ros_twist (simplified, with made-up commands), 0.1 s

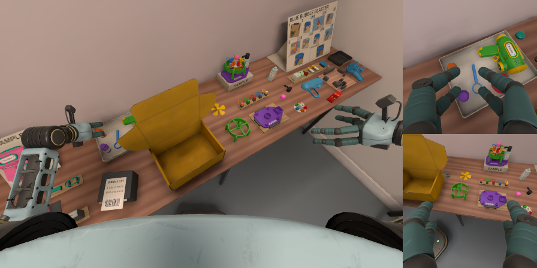R 385 -384 308, 59 49 -64, 64 -77 0, 112, tips 19 -66 131, 19 66 131, -19 66 131, -19 -66 131. L 463 433 155, 62 4 -78, 8 -100 0, 27, tips 19 21 131, 19 -23 131, -19 -23 131, -19 22 131. Base. Head 0 60. Camera 118 0 710, 50 0 -87, 0 -100 0

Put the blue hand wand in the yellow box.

right_twist: {linear: {x: 0.004, y: -0.001, z: -0.002}, angular: {x: 0.00, y: 0.00, z: 0.00}}
right_gripper: {position: 0.112}
right_thumb: {thumb_x: 0.000, thumb_y: 0.000, thumb_z: 0.000}
right_index: {index_x: 0.000, index_y: 0.000, index_z: 0.000}
right_middle: {middle_x: 0.000, middle_y: 0.000, middle_z: 0.000}
right_ring: {ring_x: 0.000, ring_y: 0.000, ring_z: 0.000}
left_twist: {linear: {x: 0.131, y: -0.024, z: -0.123}, angular: {x: 0.02, y: 0.10, z: 0.44}}
left_gripper: {position: 0.019}
left_thumb: {thumb_x: 0.000, thumb_y: 0.063, thumb_z: 0.009}
left_index: {index_x: 0.000, index_y: -0.066, index_z: 0.029}
left_middle: {middle_x: 0.000, middle_y: -0.066, middle_z: 0.029}
left_ring: {ring_x: 0.000, ring_y: 0.066, ring_z: 0.029}
cmd_vel: {linear: {x: 0.000, y: 0.000}, angular: {z: 0.00}}
head: {pan: 0.00, tilt: 0.00}
